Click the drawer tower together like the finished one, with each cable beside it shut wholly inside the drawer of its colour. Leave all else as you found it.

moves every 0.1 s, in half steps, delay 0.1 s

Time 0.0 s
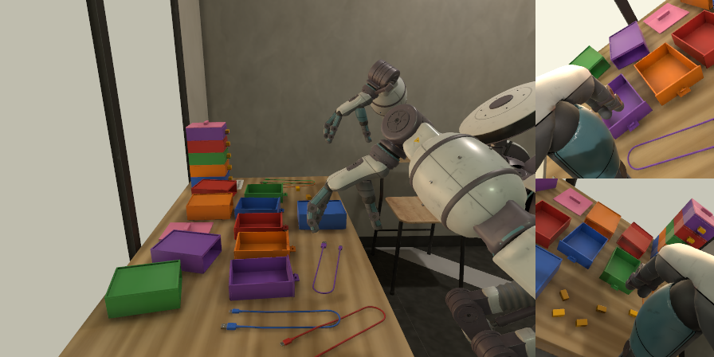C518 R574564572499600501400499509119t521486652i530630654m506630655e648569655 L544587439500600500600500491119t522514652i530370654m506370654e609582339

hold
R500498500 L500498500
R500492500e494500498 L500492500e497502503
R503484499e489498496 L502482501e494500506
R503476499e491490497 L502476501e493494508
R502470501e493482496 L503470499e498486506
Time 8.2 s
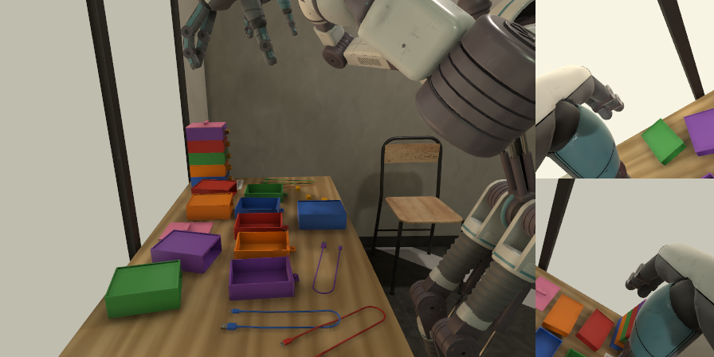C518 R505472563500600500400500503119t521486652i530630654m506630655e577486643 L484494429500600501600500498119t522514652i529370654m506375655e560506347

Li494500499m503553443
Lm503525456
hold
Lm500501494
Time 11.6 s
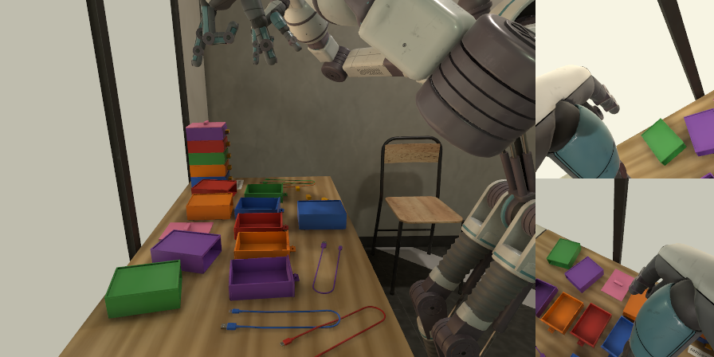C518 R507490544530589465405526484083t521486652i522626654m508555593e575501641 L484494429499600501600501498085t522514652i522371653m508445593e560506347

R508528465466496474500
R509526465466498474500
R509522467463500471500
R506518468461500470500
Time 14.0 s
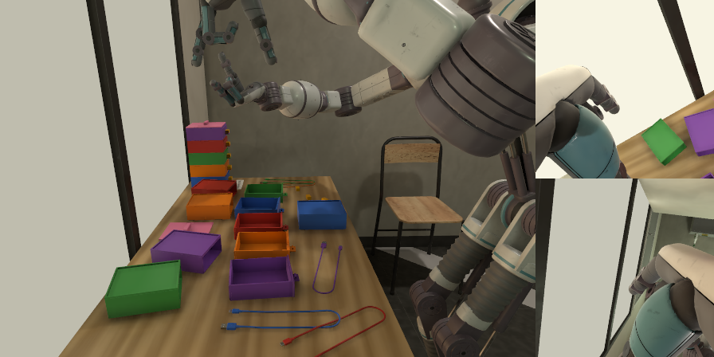C518 R463504521442429460493553415083t521486652i522625654m508555593e585539638 L484494429499600500600501498085t522514652i522371653m508445593e560506347

R463612503479524417500
R466592506477526423500e478494489
R466568508476526427500e472496482
R470552507474528432500e467496479
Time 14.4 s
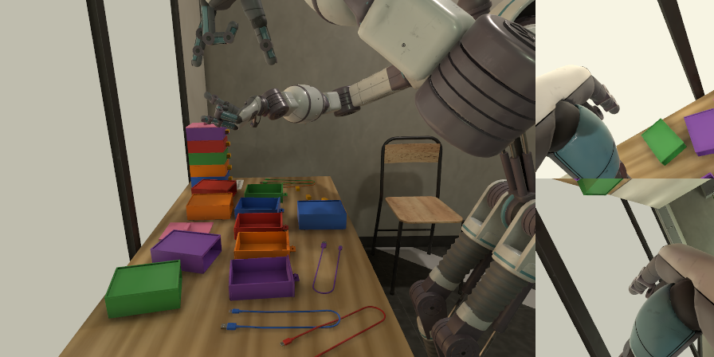C518 R453529522406470482505538408083t521486652i522625654m508555593e582538636 L484494429500600500600501498085t522514652i522371653m508445593e560506347

R477544507473528434500e465496478
R483548513473530434500e467498479
R492554523477530436500e472496482
R503562535482528435500e481496487
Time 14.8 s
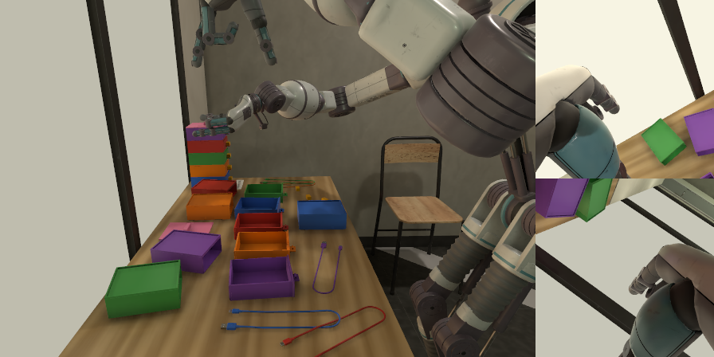C518 R447541525401516503500517402083t521486652i522625654m508555593e575538632 L484494429500600500600500498085t522514652i522371653m508445593e560506347

R511564542487522439500e487496494
R518560542489518444500e492494497
R525558538490514448500e496494499
R532546532491512451500e497494501
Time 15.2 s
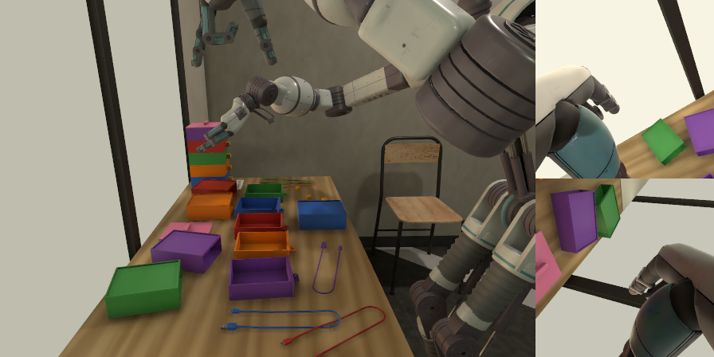C518 R450557534419557515489509401083t521486652i522625654m508555593e573538630 L484494429500600500600500498085t522514652i522371653m508445593e560506347

R537542529492508453500e497494501
R539534523492506455500e496496499
R538524519491506457500
R541520516492504460500
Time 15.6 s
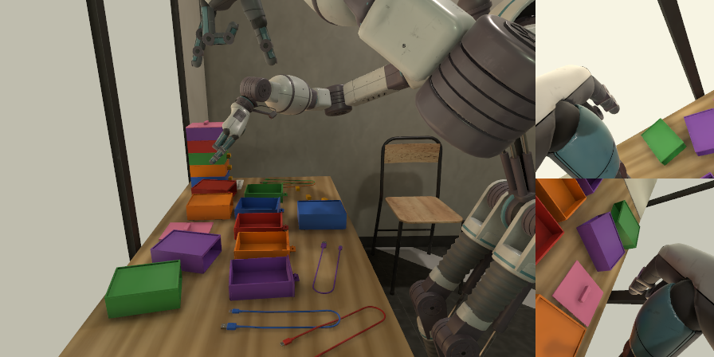C518 R458567540444582514485507401083t521486652i522625654m508555593e573537631 L484494429499600501600501498085t522514652i522371653m508445593e560506347

R540514513493502464500
R539508511492500466500
R537504508492500468500
R534500507492500472500
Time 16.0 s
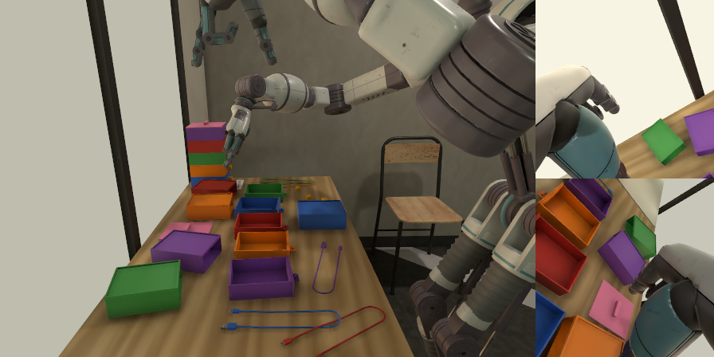C518 R468571543468594510485505401083t521486652i522625654m508555593e572535631 L484494429500600501600500498085t522514652i522371653m508445593e560506347

R530496506494500475500
R528496505493498477500
R526494504494498479500
R523496506495498484500
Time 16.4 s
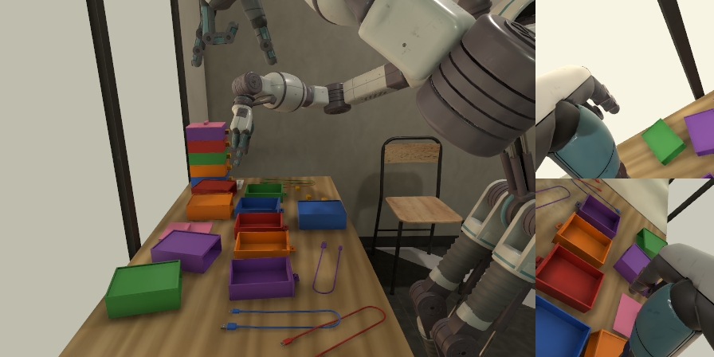C518 R475570544486599504486503401083t521486652i522625654m508555593e572535631 L484494429500600501600501498085t522514652i522371653m508445593e560506347

R520494504496498486500
R516496501496498488500
R511494499497498491500
R508496501498500493500
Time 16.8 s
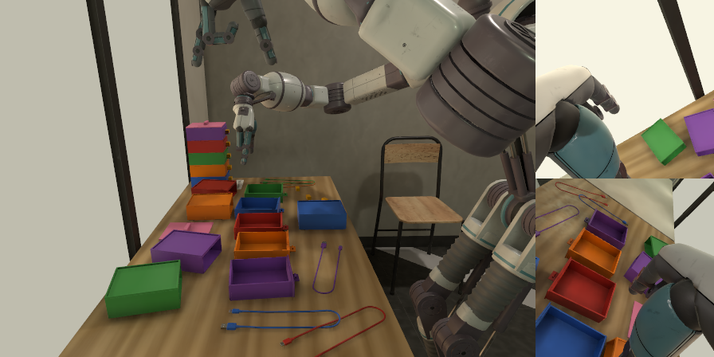C518 R480570544497600501488501401083t521486652i522625654m508555593e572535631 L484494429500600501600500498085t522514652i522371653m508445593e560506347

R504498501499500496500
hold
hold
hold
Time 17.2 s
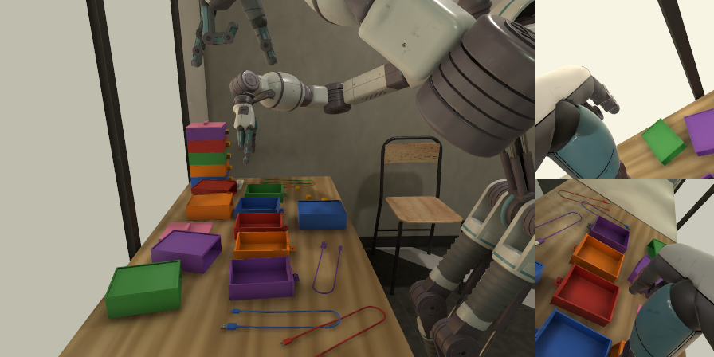C518 R482569544500600500489500401083t521486652i522625654m508555593e572535631 L484494429500600501600500498085t522514652i522371653m508445593e560506347

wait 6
R500524500t500503501i499496501 L514524528500506500500t500497501i500511502e509488490
R502550501t500506501i500493500 L529548558499512502500t500493501i500514502e509494492
R502576501t500510501i500490500 L541562575497516501500t500490501i500515501
R500586500t500511500i500491499 L542566582499518502500t500490500i500511500
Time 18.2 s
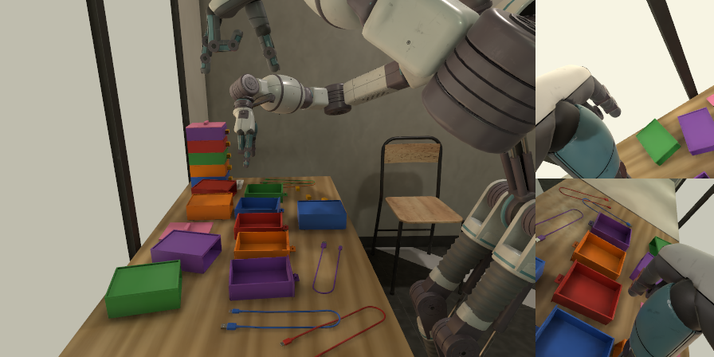C518 R482574544500600500489500401078t522489653i521621655m508555593e573536631 L487499434499600500600501494077t522511653i522380654m508445593e561505346

R502596501t500510500i500491500 L542568583499518502500t500490500i500511500
R500590500t500510500i500491500 L542568582500520500500t500490500i500511500
R502574501t500510500i500490500 L543566580500520500500t500489500i500511500
R501556498t500511500i500489500e506516496 L544568582500518500500t500489500i500511500e480532527
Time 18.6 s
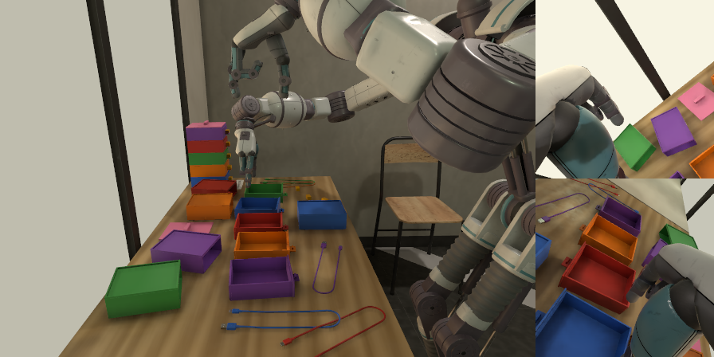C518 R482593545501600500488500401059t522502653i522608655m508555593e575544629 L496513451497600499598502481057t522497653i522395654m508445593e558512350

R502532501t500511500i500489500 L544568582499518502500t500489500i500511500
R500510500t500511500i500489500 L544568582499518502500t500489500i500505500
Rt500511500i501489500 L543568580499518502500t500489500i500504500
Rt500510500i501489500 L542566582499518502500t500490500i500503500
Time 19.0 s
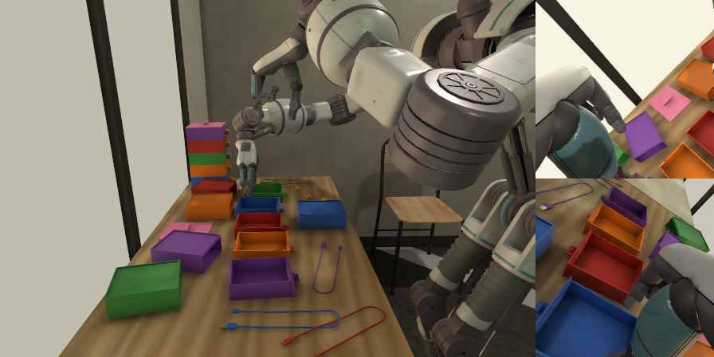C518 R482601545500600500488500401038t522516653i522595655m508554593e576546628 L505527468496600498595503468037t522484653i522408654m509446593e553520357

Rt500510500i501489500 L542566582497518501500t500497500i501506500m500500499
Rt500509500i501489500 L542568582498518499500t501483497i503522496m500500496
Rt500510500i501495500 L542568582500518500500t499500500i500501500m500501500e477540549
Rt500510500i501495500 L542568582499518502500t500499500i500498500m500500501
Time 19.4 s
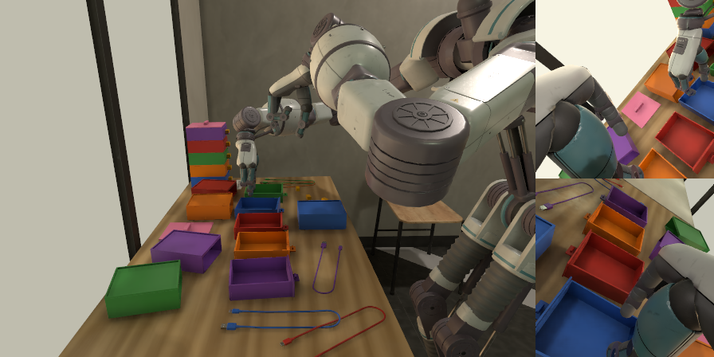C518 R482601544500600500488500401019t521528653i523581655m508554593e576546628 L514541485495600497590503456022t522473653i523416654m509446592e548529367

Rt500511500i500496500 L543566580499520502500t499505501i498488502
Rt500503499i500493499m500500499 L542566582499520502500i499495501
Rt501518494i503478493m500500497 L543568580499518502500
R500500500t500501500i500500501m501500500 L542568582499518502500e488544561
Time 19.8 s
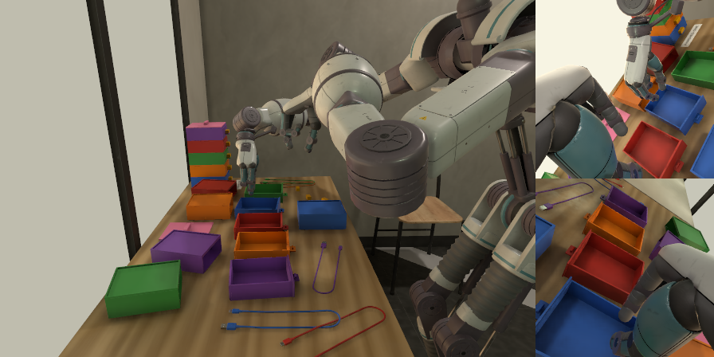C518 R482600544500600500488500401005t522539653i524575655m508554593e576546628 L522555502494600497583504444024t521473653i522412655m509446593e543538379

Rt500503499i500498499 L544568582499518502500e494548563
Rt501507498i501495498m500500496 L542566582499518502500e501560568
Rt499498502i499505501m499500501 L545568580499518502500
Rt499495502 L545568580499518502500
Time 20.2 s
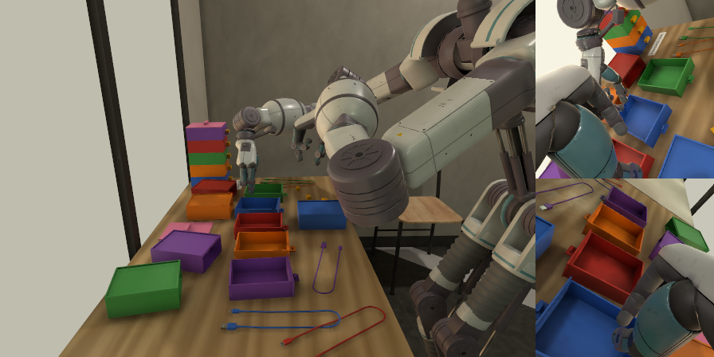C518 R482600544500600500488500401000t522546651i525566652m509554591e576546628 L531569520492600496575504434024t521473653i522411655m509446593e542549394

Rm500500503 L542566582499518502500
L542566582499518502500
L542566582501520503500e505534563
Ri500501500 L543566580501518503500e505530561
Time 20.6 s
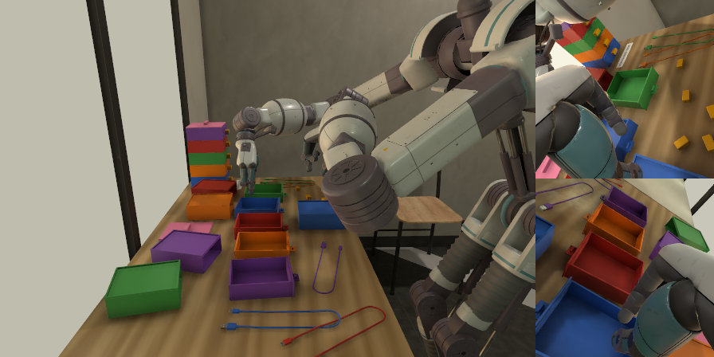C518 R482600544500600500488500401002t521541653i524574655m508554593e576546628 L540583537490599496565504424024t521473653i522411655m509446593e542559408

L543568580500518500500e508530564
L541566579500518500500e510530564
L539562574499518502500e511528561
L536554564499516502500e512524552
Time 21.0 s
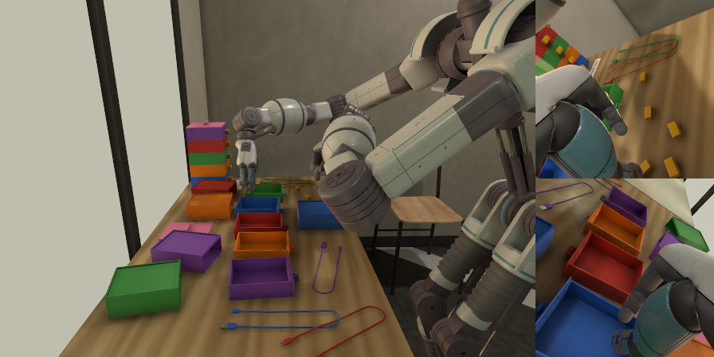C518 R482600544500600500488500401003t521541653i524575655m509554593e576546628 L549598554489599497555503416024t521473653i522411655m509446593e543565422

L520532540e509512530
Le504504508
hold
hold
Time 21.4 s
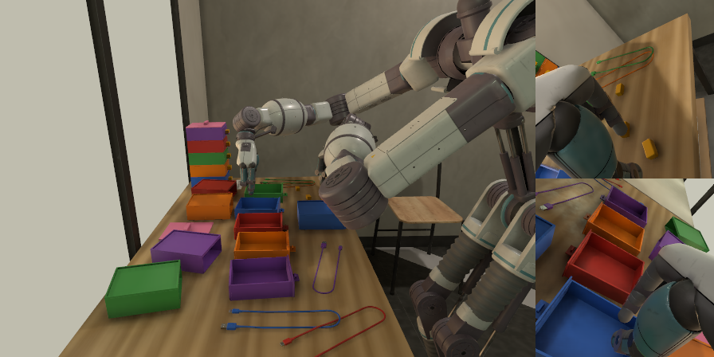C518 R482600545500600500488500401003t521541653i524575655m509554593e576546628 L554605563488599497549503413024t521473653i522411655m509446593e545568430

hold
hold
L500520513502502501500
L499538521502504501500
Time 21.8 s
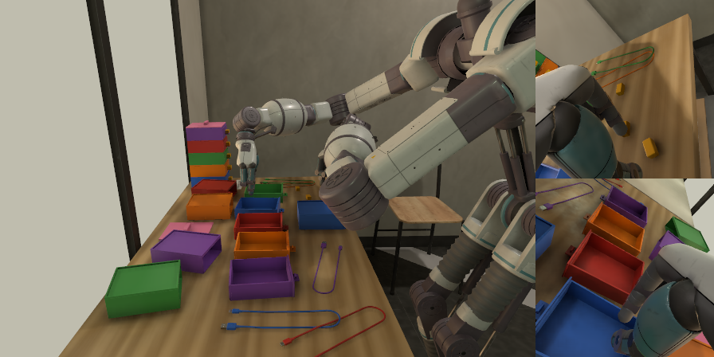C518 R482600544500600500488500401003t521541653i524575655m509554593e576546628 L553605563488599497549504413024t521473653i522411655m509446593e545568430

L499546521
L497538516500502500500
L499536510e505508504
L501532504
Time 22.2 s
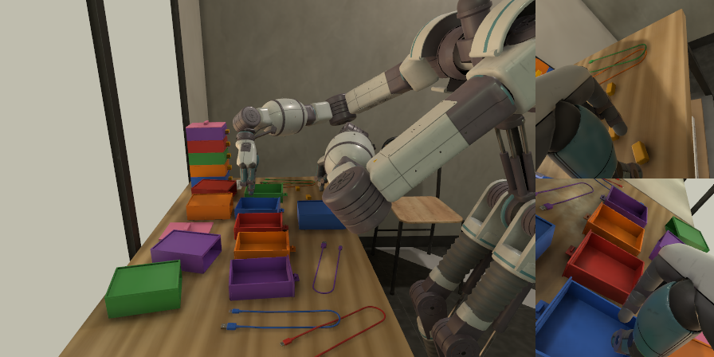C518 R482600545500600500488500401003t521541653i524575655m509554593e576546628 L553613567488599498547504412024t521473653i522411655m509446593e547571432

L499530502
L500528500
L500518500
hold
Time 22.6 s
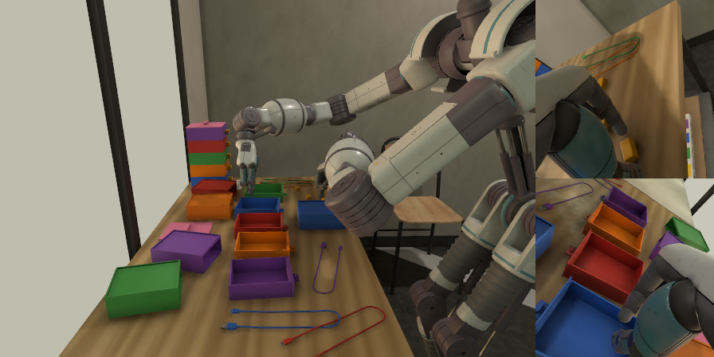C518 R482600544500600500488500401003t521541653i524575655m509554593e576546628 L553620567488599498547504412024t521473653i522411655m509446593e549573432

hold
R497522501 L500502500t501498501i500502500
R494542500 L501500498t501495500i501506500
R494556500
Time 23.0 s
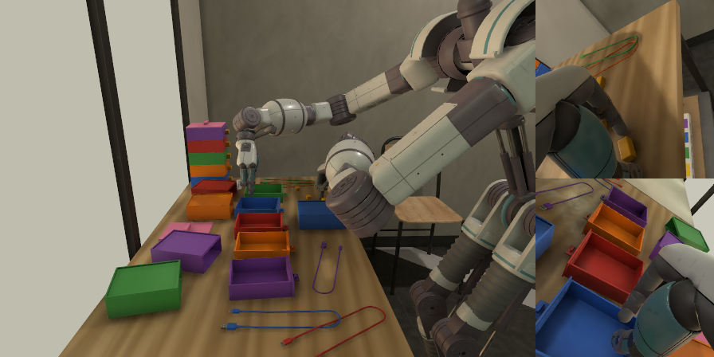C518 R482602545500600500488500401003t521541653i524575655m509554593e576547628 L553620567488599498547504412024t521473653i522411655m509446593e549573432

R494556500 Lt501494500i501506500
R496548501 Li500505500
R496536501499498502500 Lt500496500i500505500
R497528501 Lt500495500i500505500
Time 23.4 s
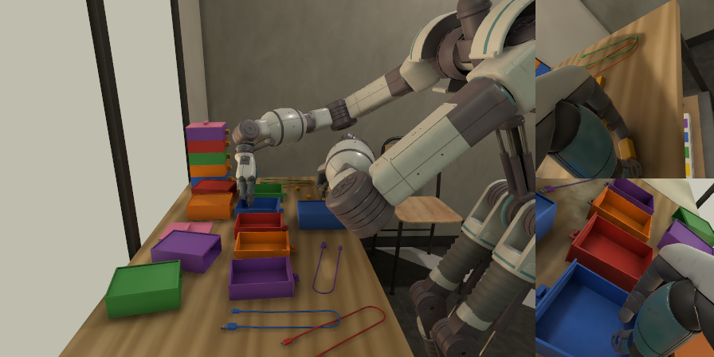C518 R480613544500600500489500401003t521541653i524575655m509554593e576551625 L553620567488599498547504412015t521468653i523419655m509446593e549573432

R500526500500500500500 L500498500t500499500i500503500
R500522500 L500478500t502482495i503517494m500500498
R500520500 L498454499t504465487i506534485m500501496
R500512500 L498434499t506452477i509545475e477472505
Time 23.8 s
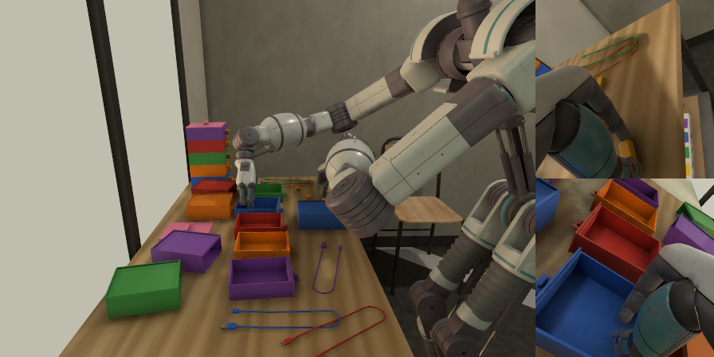C518 R480618545500600500489500401003t521541653i524575655m509554593e576554623 L553618567488599498547504412011t521466653i523422655m509446592e549573432

L493432496500502500500m500500496e472466501
L473440485500510500500t509454478i507546475m500500496e468458481
L451454471500516500500m500500496e466452457
L428476455501522498500m500500496
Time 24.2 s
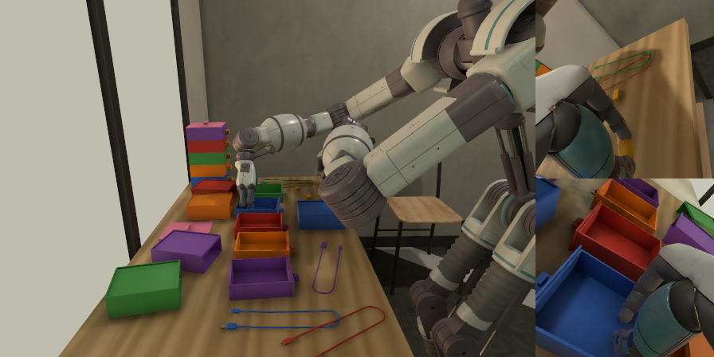C518 R480619544500600499489499401002t521541653i524574655m509554593e577554623 L551605566487599499544504410008t516463652i525423655m509446587e544566431

Ri499502501 L415496446501528498500
Rt500504499i500497499m500500499 L408506442501530498500t512454478m500500496
Rt501510497i501491497m500500496 L407506444500530500500
Rt500500501i500502501m500500501 L407506444500530500500m500499497e480432432
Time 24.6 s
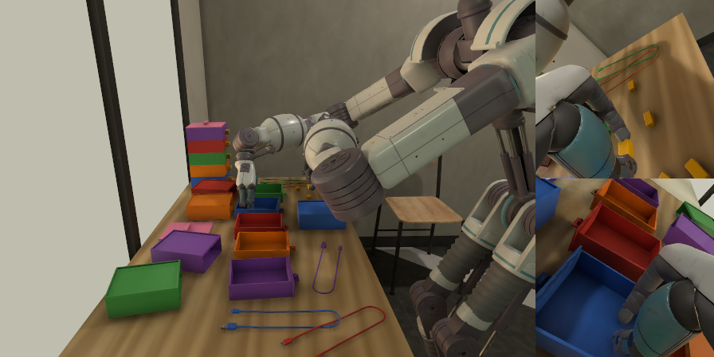C518 R480619544500600499489499401002t521542653i524573655m509554593e577554623 L535602556487599501526504404008t518463652i524423654m509446583e538555416

Rm500500501 L407508444501530498500e482432441
Rt500494502i499508502m500500502 L409506444501528498500e485438451
Rt500495501i499507502 L415508446501526498500m500499499
Ri498507502 L427506455500524500500
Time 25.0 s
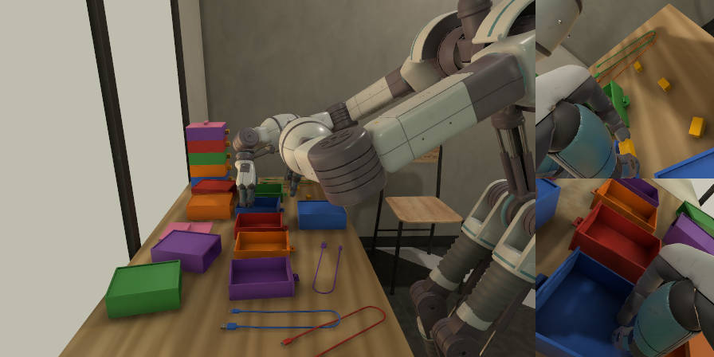C518 R480619545500600500489500401000t521544653i525571654m509554593e577554623 L517604544488599504505504400009t521463653i524423654m509445580e534542403

Rt500496501i499507502 L444504467500518500500
Ri498508501 L468502481500510500500
R500510500
Rt500499500i499507501
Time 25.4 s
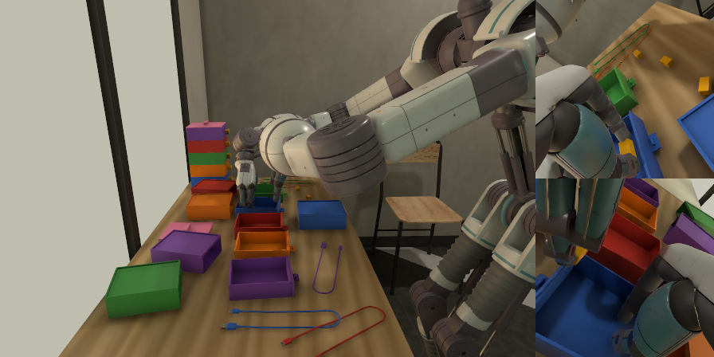C518 R480619545500600500489500401003t521540654i524574655m509554593e577554623 L505604537488599506492505400009t521463653i524423654m509444579e534537399

hold
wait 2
Rt500499500 L497502501
Rt500501500i499505501
hold
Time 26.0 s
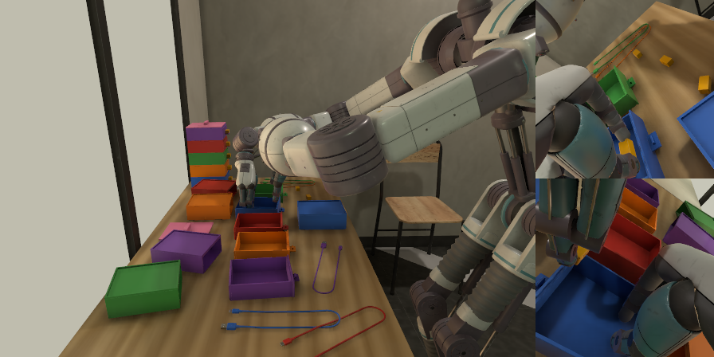C518 R480619545500600500489500401004t521540653i524575655m509554593e577554623 L505604537488599505492504400009t522463653i524423654m509444579e534537399

L498502499
hold
Ri499504502
L509502505
Ri499504501 L527506515500498500500
L535516522500496500500e500510513
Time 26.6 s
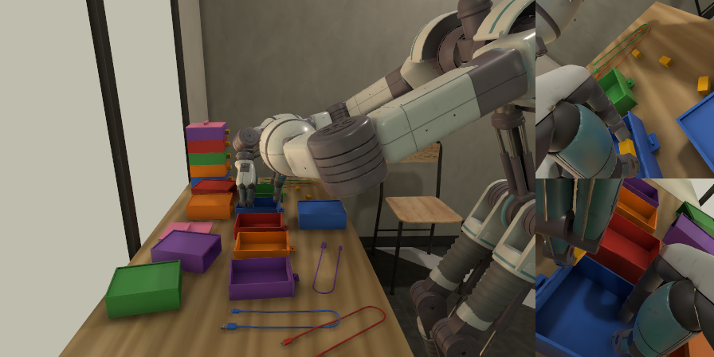C518 R480619544500600499489499401003t521541653i524574656m509554593e577554623 L506605537488599505492504400009t522463653i524423654m509444579e534537400

L528526522
L516532516500498500500
L506538508
L497534503
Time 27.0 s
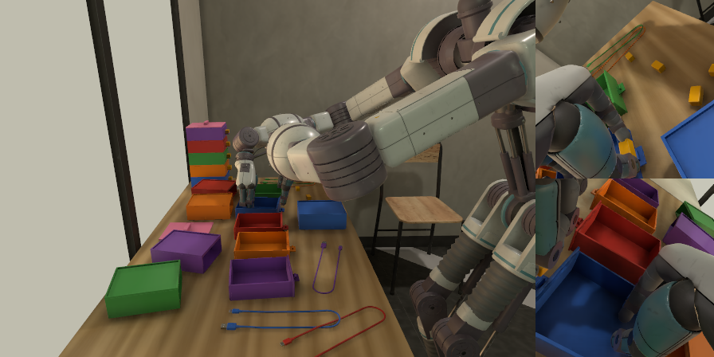C518 R480619545500600499489499401003t521541653i524575655m509554593e577554623 L512610541488599505494504400009t522463653i524423654m509444579e534540402

L496524501
L496512501
L496506501
L495504503
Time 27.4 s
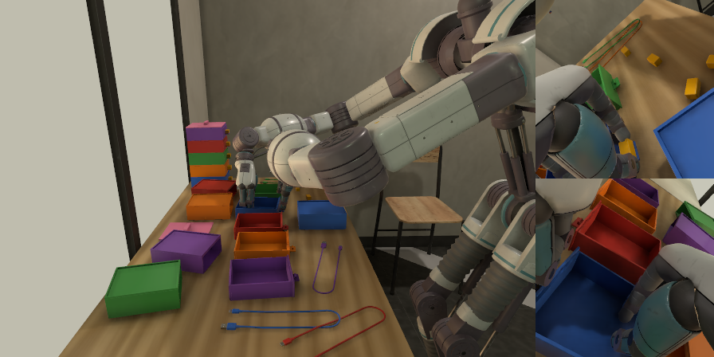C518 R480619545500600499489499401003t521541653i524575655m509554593e577554623 L511614542488599505494504400009t522463653i524423654m509444579e535543403

Ri499504501 L496504505
L501504504
Rt500501499 L503504503
L503504499
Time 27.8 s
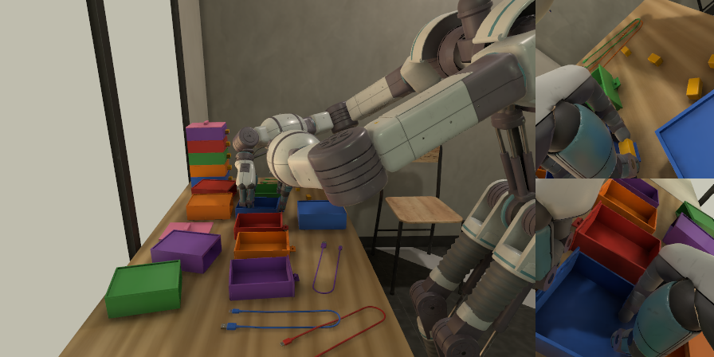C518 R480619545500600499489499401003t521541653i524575655m509554593e577554623 L511615542488599505494504400009t522463653i524423654m509444579e535544404

L499506497
hold
Rt500499501
hold
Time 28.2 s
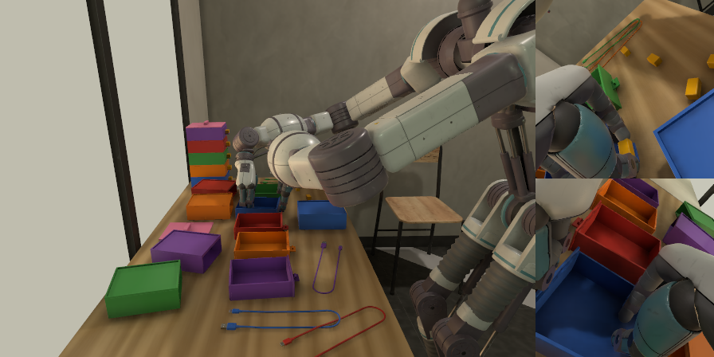C518 R480619545500600499489499401002t522542653i524575655m509554593e577554623 L511615542488599505494505400009t521463653i523423654m509444579e535544404

hold
hold
Lt506464486i507536484
Lt502487497i502513497
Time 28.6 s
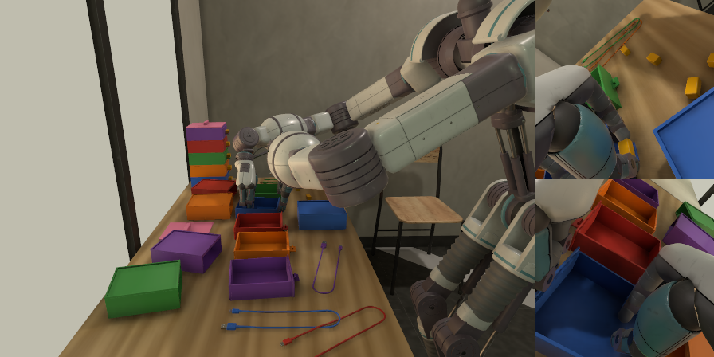C518 R480619544500600499489499401003t522541653i524575655m509554593e577554623 L511615542488599505494505400009t521463653i523423654m509444579e535544404

Lt500501500i500499500
hold
Li500500499
Lt501500500
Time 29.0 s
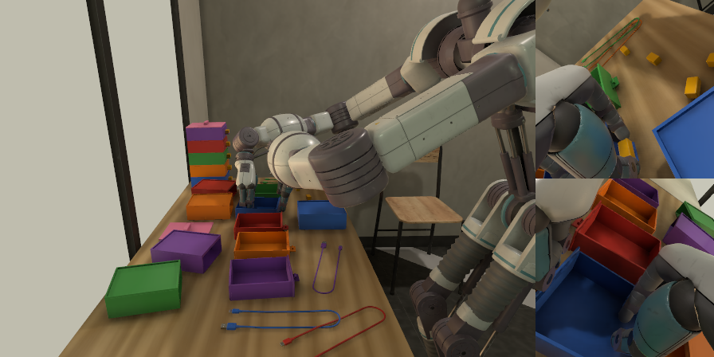C518 R480619544500600499489499401003t522541653i524575655m509554593e577554623 L511616542488599505494504400013t521465653i523420655m509444579e535544404

Lt501502500i500499500
Lt500506500i499495500m500501503
Rt499500499 Lt500506500i499494500m500502505
Lt500502500i499496500m500500507
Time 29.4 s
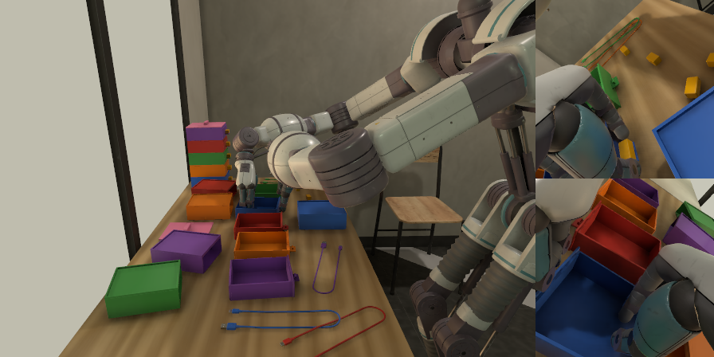C518 R480619544500600499489499401003t522541653i524575655m509554593e577554623 L511616542488599505494504400018t521469653i523417655m509445581e535544404

Li500499500m500500508
Lt500498500i500501500m500500508
Rt500500501 L498498499m500500506
L498484499
